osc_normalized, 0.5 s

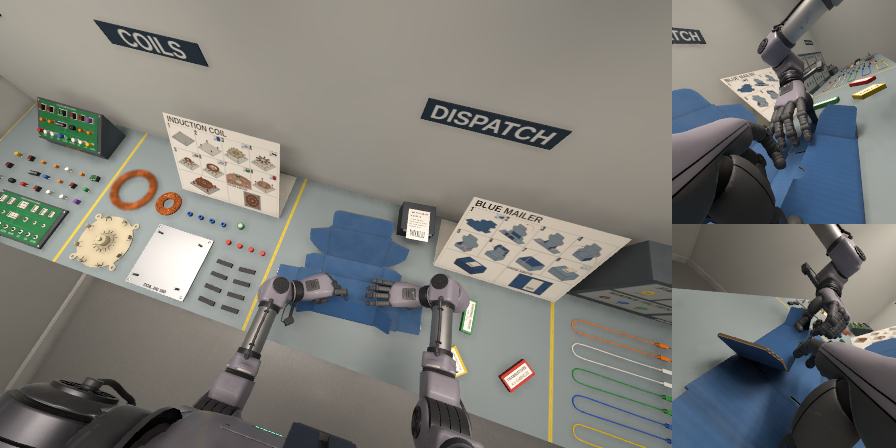R 331 -143 873, -5 19 -98, -18 96 19, 96, tips 15 -38 106, 29 132 104, 5 133 105, -19 133 102, -45 124 83. L 294 42 898, 5 -46 -89, -54 73 -41, 30, tips 18 -16 110, 24 -77 110, 5 -44 75, -11 -40 66, -27 -38 60. Base. Camera 213 16 1788, 35 10 -93, 28 -96 0

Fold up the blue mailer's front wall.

[0.000, 0.000, 0.000, 0.000, 0.000, 0.000, -1.00, 0.006, -0.001, 0.006, 0.000, 0.000, 0.000, 0.000, 0.000, 0.000, 0.000, 0.000, 0.000, 0.000, 0.000, 0.000, 0.000, 0.000, 0.000, 0.000, 0.000, 0.000, 0.29, 0.009, -0.029, -0.008, 0.000, 0.000, 0.000, 0.000, 0.000, 0.000, 0.000, 0.000, 0.000, 0.000, 0.000, 0.000, 0.000, 0.000, 0.000]
